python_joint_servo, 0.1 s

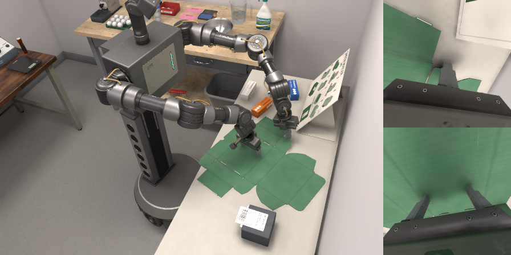R joints 86 -11 -120 59 -48 14 83, 571 80 17, 3 24 -97, -99 12 0, 90. L joints 88 18 -118 61 -54 -1 51, 689 244 30, 26 3 -96, 96 6 26, 0. Torso joints 793. Base. Camera 1085 -849 1292, -48 50 -72, 79 61 -11
right.servo_j([1.510, -0.183, -2.098, 1.024, -0.845, 0.243, 1.453])
right.gripper.move(0.090)
left.servo_j([1.535, 0.317, -2.062, 1.073, -0.947, -0.010, 0.895])
left.gripper.move(0.000)
torso.move(0.793)
base.move(0.000, 0.000, 0.000)

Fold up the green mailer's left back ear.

right.servo_j([1.490, -0.189, -2.107, 1.004, -0.832, 0.238, 1.448])
left.servo_j([1.578, 0.307, -2.034, 1.105, -0.996, 0.003, 0.921])
